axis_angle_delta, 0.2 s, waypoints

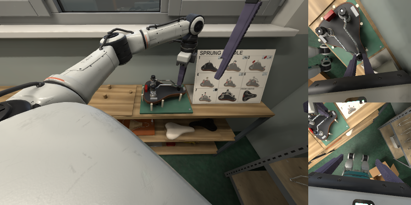R 372 10 353, 0 0 -100, 0 -100 0, 128. L 588 266 130, 0 0 -100, 97 24 0, 22. Base. Camera 130 53 468, 51 46 -73, 67 -75 0

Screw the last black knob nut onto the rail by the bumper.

right position: 0.0 0.0 0.0
left position: 0.0 0.0 -0.6; gripper: 0.0
